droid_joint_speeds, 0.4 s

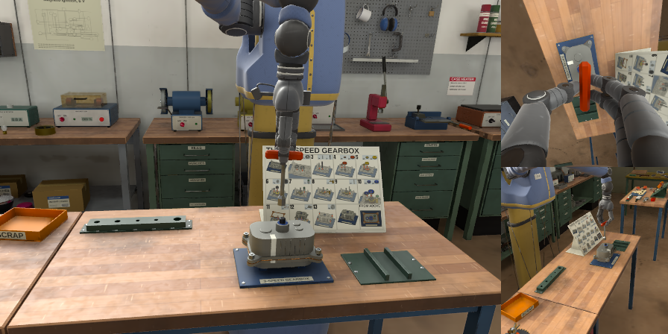R joints 109 26 -120 97 -69 16 -9, 794 -134 306, -4 -1 -100, -98 20 4, 12, tips 0 -17 177, 15 16 178, -15 18 178. Torso joints 919. Base. Camera 1659 -272 552, -95 6 -31, 6 100 2

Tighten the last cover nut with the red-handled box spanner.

[0.05, -0.21, -0.13, -0.11, 0.10, 0.04, -1.64, 1.00, 0.000, 0.000, 0.000, 0.000, 0.000, 0.000, 0.000, 0.000, 0.000, 0.001, 0.000, 0.000, 0.000]
